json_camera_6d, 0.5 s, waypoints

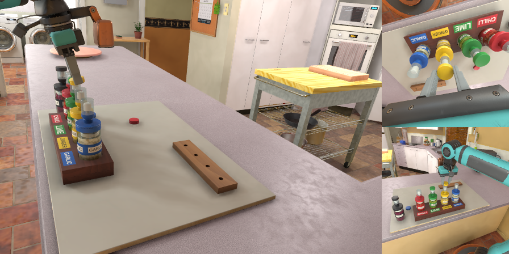R -296 -129 724, 12 86 50, -48 -39 78, 35. Camera 432, 9 -91 -40
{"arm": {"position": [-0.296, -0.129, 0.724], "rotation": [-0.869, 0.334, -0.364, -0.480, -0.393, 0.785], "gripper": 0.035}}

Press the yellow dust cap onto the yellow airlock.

{"arm": {"position": [-0.296, -0.120, 0.729], "rotation": [-0.869, 0.334, -0.365, -0.480, -0.392, 0.785], "gripper": 0.000}}
